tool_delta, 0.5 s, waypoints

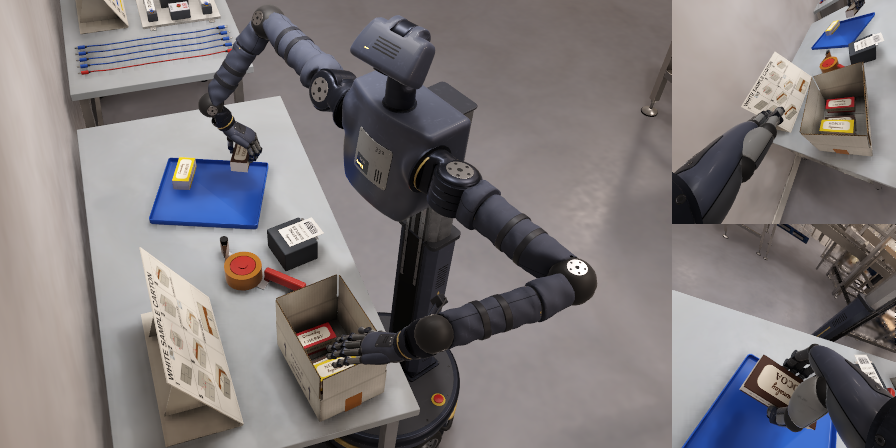R -267 1518 1813, -13 98 11, 99 14 -5, 50, tips 15 14 124, 21 79 125, 4 79 125, -12 78 122, -28 76 109. L 115 1307 869, 0 100 0, 92 0 -40, 30, tips 55 -104 74, 27 -144 97, 4 -153 102, -17 -144 98, -40 -122 85. Base. Camera 1648, 1 71 70, 100 -2 0

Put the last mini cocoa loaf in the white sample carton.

R443465400498502513485t500516497i500492499m500495499r500498500l500499500 L500500500t501499500i500500500m500500500r500500500l500500500 B500500500
